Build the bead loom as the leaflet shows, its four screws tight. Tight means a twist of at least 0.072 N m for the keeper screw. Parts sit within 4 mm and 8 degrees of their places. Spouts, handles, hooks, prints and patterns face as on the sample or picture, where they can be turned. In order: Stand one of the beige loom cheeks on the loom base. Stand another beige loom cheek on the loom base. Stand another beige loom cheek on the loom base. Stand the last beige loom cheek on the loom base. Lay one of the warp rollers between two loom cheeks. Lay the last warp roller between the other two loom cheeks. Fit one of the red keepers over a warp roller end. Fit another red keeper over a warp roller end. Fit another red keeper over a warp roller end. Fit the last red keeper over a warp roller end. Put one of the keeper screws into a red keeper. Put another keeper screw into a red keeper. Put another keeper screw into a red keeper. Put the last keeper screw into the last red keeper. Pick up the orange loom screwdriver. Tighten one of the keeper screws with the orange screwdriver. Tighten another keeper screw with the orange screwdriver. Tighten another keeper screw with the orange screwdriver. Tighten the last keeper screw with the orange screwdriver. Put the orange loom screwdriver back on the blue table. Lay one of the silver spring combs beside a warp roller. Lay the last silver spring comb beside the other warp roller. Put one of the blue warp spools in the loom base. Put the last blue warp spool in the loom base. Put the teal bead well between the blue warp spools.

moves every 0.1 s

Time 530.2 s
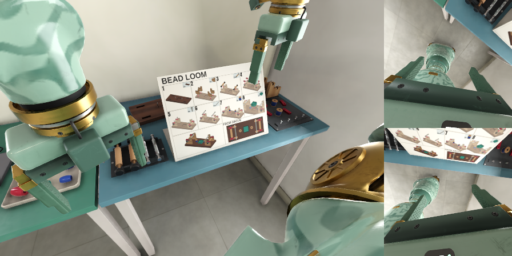C541 R550541351500600499574500567110e598484298 L469556285500600500574500568110e413502238 E458541

hold
R500497499e503502502 L500497499
R501491499e505498502 L501491499e503488497
R501484499e504487500 L501484499e505478494
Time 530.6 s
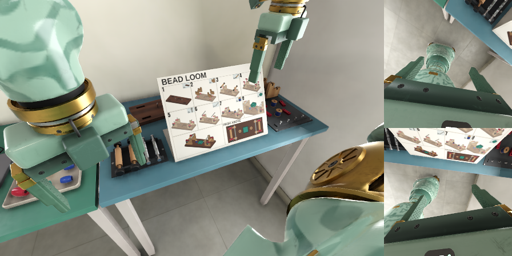C541 R549541351500600499574500568110e598486298 L469556286500600500574500568110e414502238 E458541

R501478498e501478498 L501477498e507472493
R501472498e499474497 L500472498e507471492
R500473499e499474497 L500473499e506472493
R500476500e500475498 L500477500e505475494
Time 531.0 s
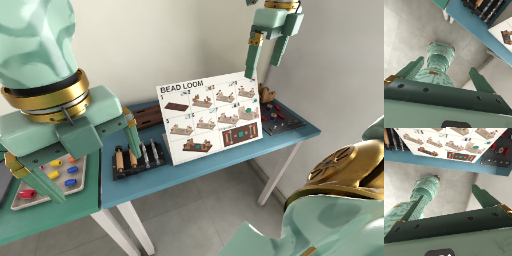C541 R547539354500600499574501568110e596485300 L466554288500600501574500568110e414500238 E458541

R500478500e500476499 L500478500e505476495
R500478500e500477499 L500479500e505477495
R499479500e500478500 L500479500e504477496
R499479500e501478500 L500479500e504478496
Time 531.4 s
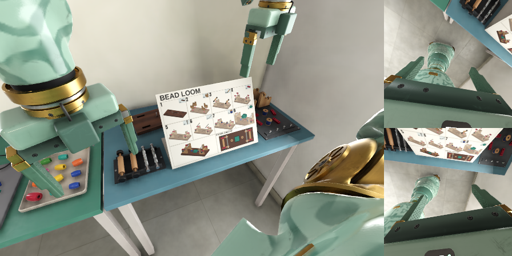C541 R545539356500600499574500567110e593484303 L464555291500600500574500567110e414499238 E458541

R500478500e500477500 L500478500e504477496
R500478500e500477499 L500479500e504476496
R500481500e500479500 L500481500e504478497
R499485500e501482502 L500485500e502482498
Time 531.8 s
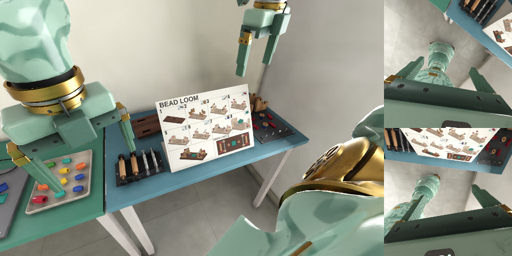C541 R543540358500600499574500567110e591484305 L463555293500600500574500568110e414498239 E458541

Re502488503 L499492500e501489499
hold
hold
R500499500
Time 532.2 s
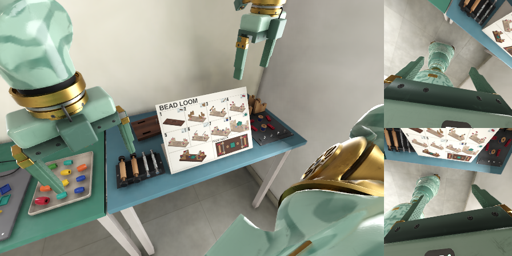C541 R542542359500600499574500567110e591484306 L462557293500600500574500567110e413498239 E458541

hold
hold
R502499500
R506498501501499500500
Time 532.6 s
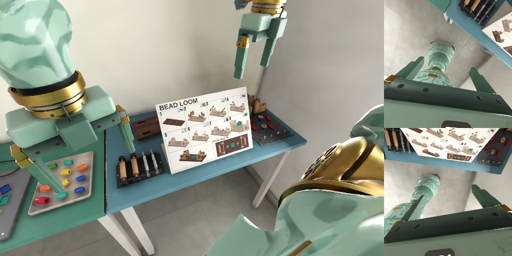C541 R543542359500600500574500568110e591484306 L462557293500600500574500568110e414498239 E458541

R513497503502497500500
R522496505502496500500e512505492
R530496507503495500500e515507489
R538497507504493500500e520511487
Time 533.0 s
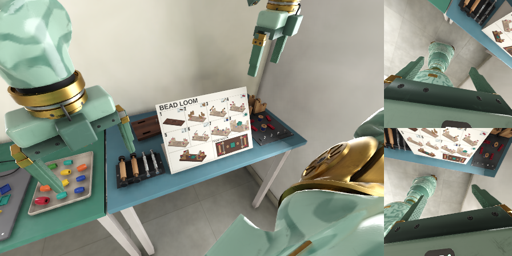C541 R553541361499600503569498572110e596486303 L462557293500600500574500568110e413498239 E458541

R544500507504491500500e523516486
R549503506503489500500e525519486
R552507505503488499500e525523486
R553512503502486498500e525527487
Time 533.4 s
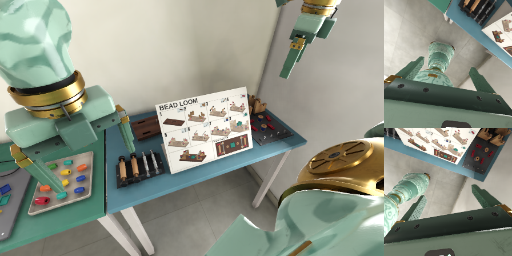C541 R573543364498600508556495582110e607494297 L462557293500600501574500568110e413498239 E458541

R552518501501485498500e524532489
R549523500500483498500e523535491
R544528499499481498500e520537493
R538532499499479498500e516537496
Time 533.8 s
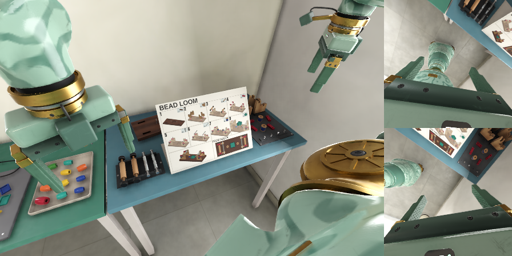C541 R592553364497600507533494594110e616509293 L462557293500600501574500568110e413498239 E458541

R532534499498478498500e513538498
R526534500498478497500e509535503
R519534501497478497500e506534505
R513531502497478498500e503531507
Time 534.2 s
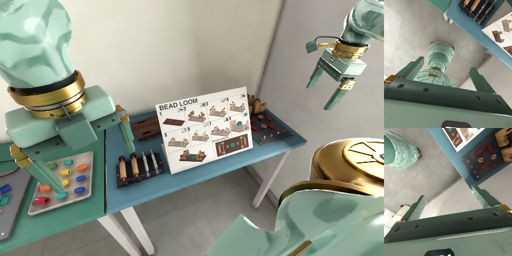C541 R601568365497600503501497600110e620524294 L462557293500600501574500568110e413498239 E458541

R509527503498480498500e501528508
R506523504498482497500e500524506
R503519503498484497500e499518506
R501515503498486498500e498514506
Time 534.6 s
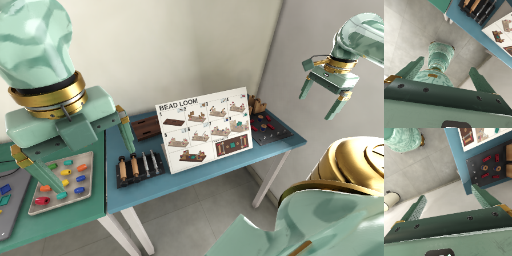C541 R603578366500600500475500597110e620534297 L462557293500600501574500568110e413498239 E458541

R501510503499489499500e498511506
R501506502500493499500e499507503
R500502501e500502500
R500501499500499500500e500501500
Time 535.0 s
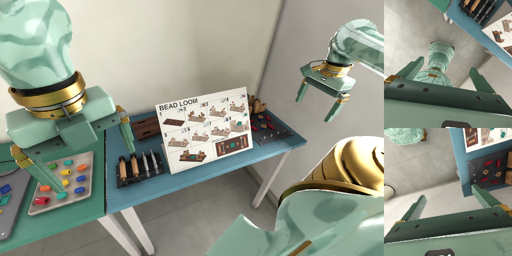C541 R604580367501600499467501594110e620537298 L462557293500600501574500568110e413498239 E458541

Re500501500
hold
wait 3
R499499499
hold
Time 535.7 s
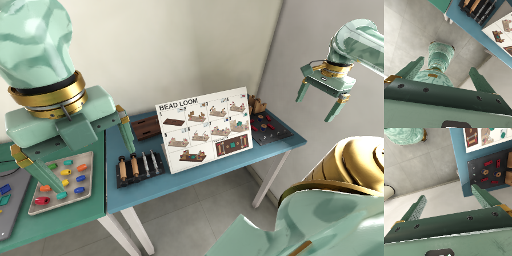C541 R604580367501600499467501594110e620537298 L462557293500600500574500568110e413498239 E458541

R500499499
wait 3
L500500499
L501501498500498498500e498499497
L502503496500496494500e495498494
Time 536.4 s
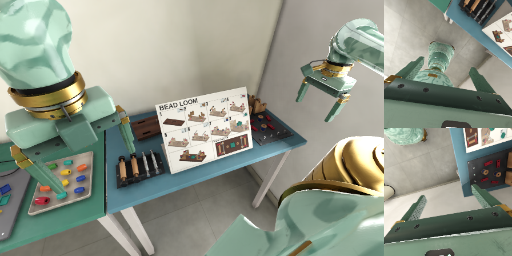C541 R604580367501600499467501594110e620537298 L462557293501600500573499568110e413498238 E458541

L502504494499493491500e492497490
L503505491499490488500e489496487
L505505489499486485500e487495483
L507503489498482482500e485496480
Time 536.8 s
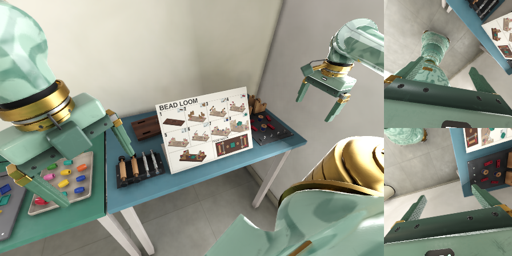C541 R604580367501600499467501594110e620537298 L463559290514599501564490576110e409496233 E458541

L509500490497478478500e483497477
L510496492496473475500e482496473
L509492495496467472500e481496469
L505488500494462470500e481498467
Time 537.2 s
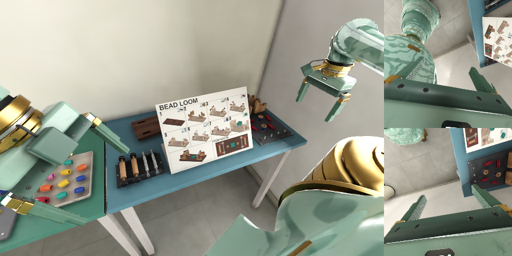C541 R604580367501600499467501594110e620537298 L467558287544589507529478593110e402494222 E458541

L499484506493458468500e481500465
L490482511492454467500e482501463
L479482515491451466500e484502461
L468484517489449467500e485504462
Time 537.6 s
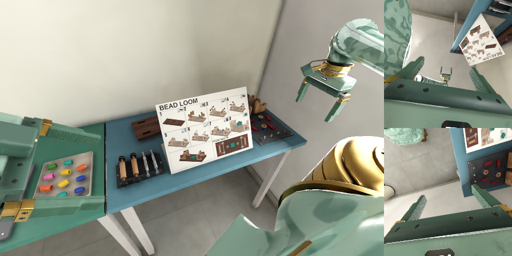C541 R604580367501600499467501594110e620537298 L464551291568561541452494587110e395494207 E458541

L457489515488449468500e487506463
L449496510488450469500e489507464
L444505504487451471500
L443512497487454474500
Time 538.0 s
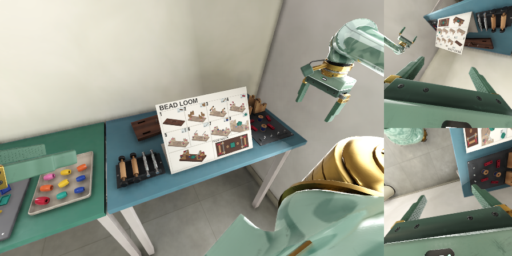C541 R604580367501600499467501594110e620537298 L443550295548544576413538532110e390497192 E458541

L447517490487459477500
L453520485488464480500e496509475
L461520482489469484500e497509479
L470520482490475487500e498507484
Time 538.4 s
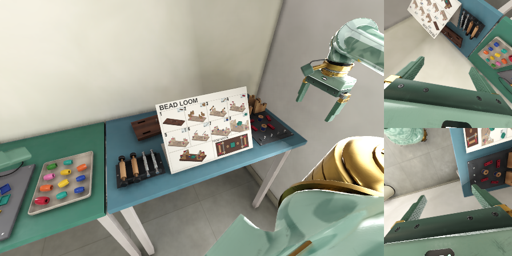C541 R604579367501600499467501594110e620537298 L425556290520546586424563484110e389501181 E458541

L479515485493481491500
L487510489495488494500
L494505494497494497500
L498502498
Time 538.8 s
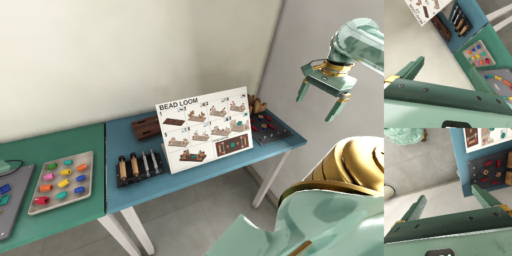C541 R604579367501600499467501594110e620537298 L417562284506553585440570461110e388502177 E458541

hold
hold
hold
L498499500500499500500
L494499501500496498500
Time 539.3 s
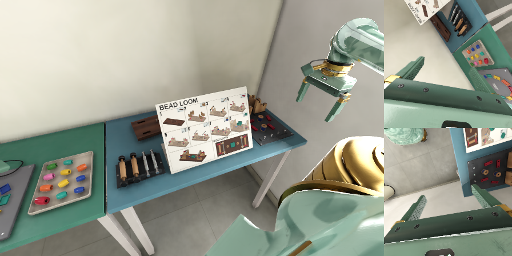C541 R604579367501600499467501594110e620537298 L416562284504553585441570459110e388502177 E458541

L489500502499491496500e496507500
L482501502498485494500e494511499
L476503500496480492500e493515499
L472506496494477489500e494517499
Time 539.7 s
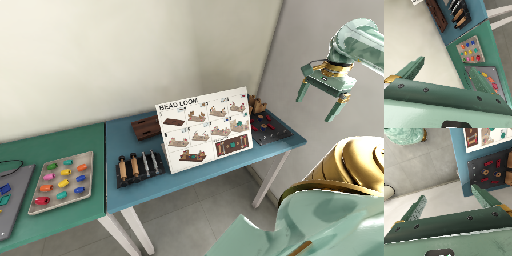C541 R604580367501600499467501594110e620537298 L408563285491557582460573445110e386507177 E458541

L469510489492474487500e494519497
L468514482489471486500e493520495
L471518474486470485500e493522494
L476520465483471484500e495523494
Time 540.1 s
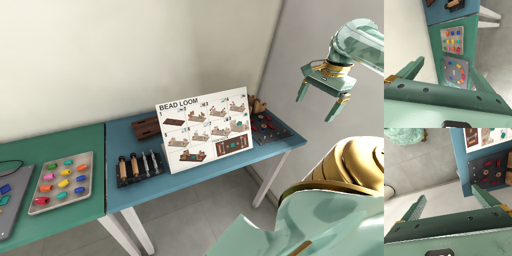C541 R604580367501600499467501594110e620537298 L396570276475573564502566425110e384515175 E458541

L482521458480473483500e496522492
L489519453478477483500e497522491
L495516450477480484500e498520491
L500511450478484485500e499519490
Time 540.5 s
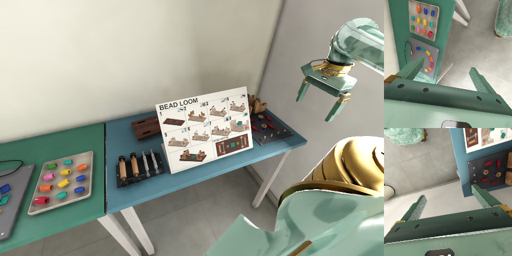C541 R604579367501600499467501594110e620537298 L392577256480593530541536416110e383524171 E458541

L503506452479488485500e500517490
L505502456481492486500e500514489
L505500461484495488500e502511490
L504497467487497491500e503509491
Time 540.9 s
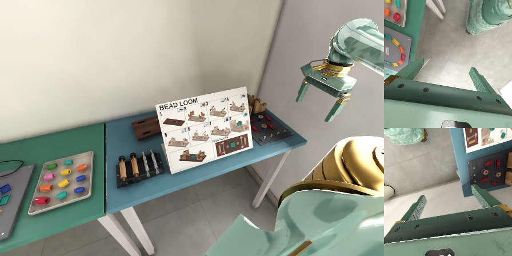C541 R604579367501600499467501594110e620537298 L394578239497600505554506416110e383530165 E458541

L503496474489498493500e501509494
L502496481492499494500e501505496
L502498488495500496500e501503498
Le500502499
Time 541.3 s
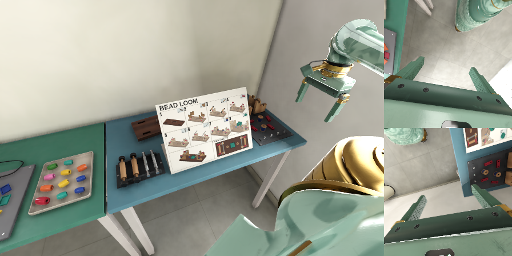C541 R604580367501600499467501594110e620537298 L395577232504600496555494417110e384534163 E458541

L500500498
hold
hold
hold
B501499500
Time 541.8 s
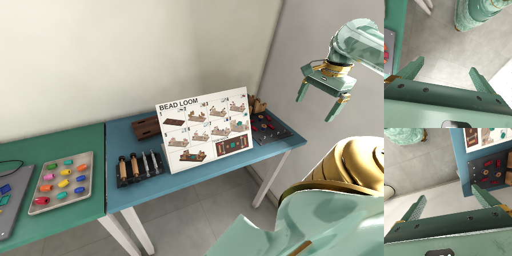C541 R604580367501600499467501594110e620537298 L395577232504600495555494417110e384533163 E458541

B504496500
B508491501
B512486502
B516482502
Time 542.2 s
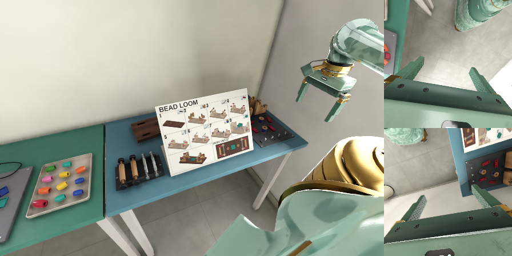C541 R604579367501600499467501594110e620537300 L395577232504600496555494417110e384533165 E458541

B520478502
B524474503
B527470503
B530467503
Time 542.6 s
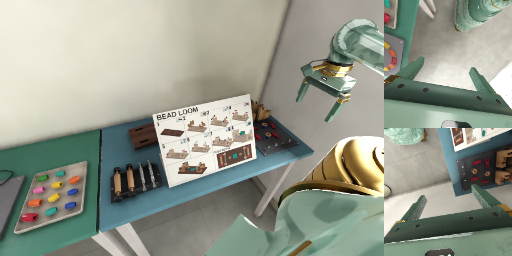C541 R604579367501600499467501594110e620537301 L395577232504600496555494417110e384533165 E458541

B532465503
B533463504
B535461504
B536460504
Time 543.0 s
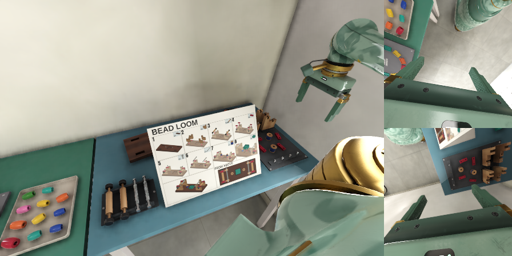C541 R604579367501600499467501594110e620537298 L395577232504600496555494417110e384533163 E458541

B537460504
B536460504
B536461504
B535462504
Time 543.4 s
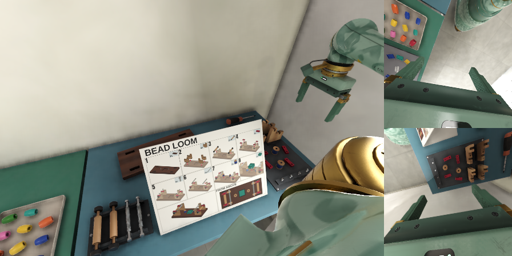C541 R604580367501600499467501594110e620537298 L395577232504600495555494417110e384533163 E458541

B533463504
B531465504
B529469503
B526472503
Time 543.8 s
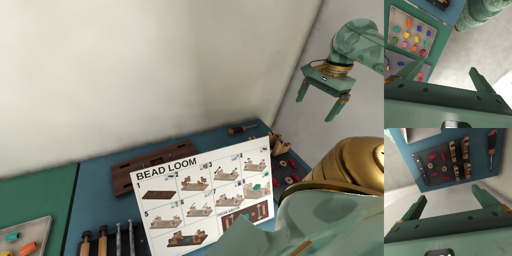C541 R604580367501600499467501594110e620537298 L395577231504600495555494417110e383533163 E458541

B522475503
B519479502
B515483501
B511487501
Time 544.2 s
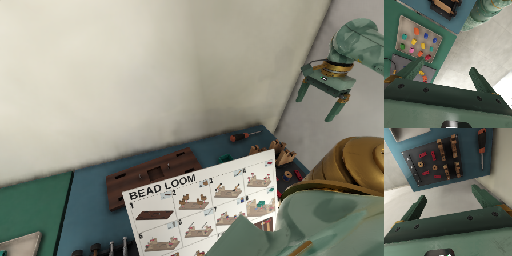C541 R604580367501600499467501594110e620537299 L395577232504600495555494417110e384533164 E458541

B507492501
hold
hold
hold
